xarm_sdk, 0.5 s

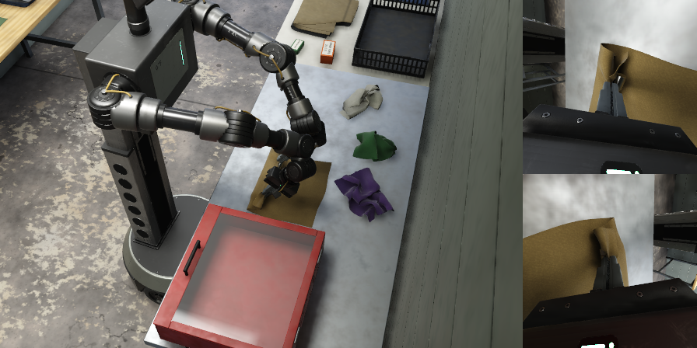R 491 -92 46, -58 -2 -82, -82 -5 58, 2. L 486 71 45, -58 -2 -82, 82 5 -58, 2. Base. Camera 928 -1167 1545, -25 59 -77, 93 36 -3
right.set_servo_cartesian([491.4, -91.9, 45.6, 144.8, 0.9, -86.9])
right.set_gripper_position(15)
left.set_servo_cartesian([485.6, 71.4, 45.3, -144.9, -0.7, 93.1])
left.set_gripper_position(13)
base.move(0.0, 0.0, 0.0)

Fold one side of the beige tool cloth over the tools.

right.set_servo_cartesian([501.6, -91.8, 38.4, 146.9, 0.6, -86.9])
right.set_gripper_position(131)
left.set_servo_cartesian([495.7, 71.6, 38.3, -146.9, -0.5, 93.2])
left.set_gripper_position(129)
